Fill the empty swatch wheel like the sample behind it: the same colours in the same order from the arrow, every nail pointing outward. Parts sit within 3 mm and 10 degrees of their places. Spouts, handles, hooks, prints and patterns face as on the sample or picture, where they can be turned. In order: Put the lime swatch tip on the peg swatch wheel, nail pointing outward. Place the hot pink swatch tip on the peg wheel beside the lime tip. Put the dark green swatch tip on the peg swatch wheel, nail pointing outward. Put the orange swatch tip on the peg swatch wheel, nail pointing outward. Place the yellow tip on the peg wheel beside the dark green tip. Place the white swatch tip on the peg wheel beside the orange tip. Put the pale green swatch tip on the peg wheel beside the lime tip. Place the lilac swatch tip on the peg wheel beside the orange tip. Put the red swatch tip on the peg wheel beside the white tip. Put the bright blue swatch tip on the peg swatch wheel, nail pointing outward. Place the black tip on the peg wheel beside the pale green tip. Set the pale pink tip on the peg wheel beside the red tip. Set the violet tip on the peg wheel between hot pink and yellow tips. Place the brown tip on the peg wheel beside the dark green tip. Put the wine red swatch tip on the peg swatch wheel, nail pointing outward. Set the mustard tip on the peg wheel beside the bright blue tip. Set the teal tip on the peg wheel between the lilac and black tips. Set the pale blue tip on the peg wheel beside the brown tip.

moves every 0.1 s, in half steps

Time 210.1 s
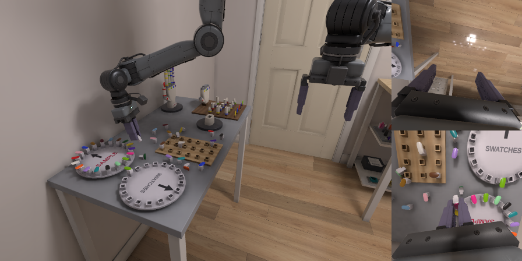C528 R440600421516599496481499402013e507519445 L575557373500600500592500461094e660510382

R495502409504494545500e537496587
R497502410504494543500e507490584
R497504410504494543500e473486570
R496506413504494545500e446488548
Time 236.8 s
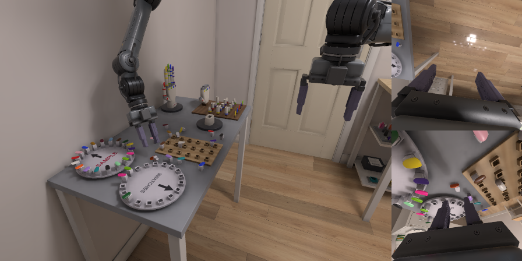C528 R456603416532585458580500560034e454482484 L575557373500600500592500461094e660510382

R503506495466500475500
R503504495480500485500
R501502497491500492500
hold
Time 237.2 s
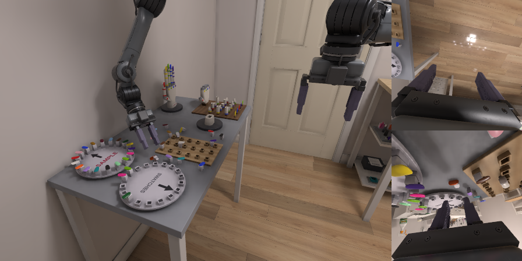C528 R457604415542571444580500560034e456487480 L575557373500600500592500461094e660510382

hold
hold
R500524500500498500500
R498548501500496500500
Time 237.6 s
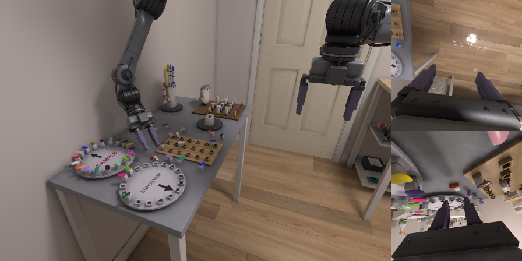C528 R456608416543571444579500561034e456489478 L575557373500600500592500461094e660510382

R501550497500496500500
R500542500
R499530503
R500516500
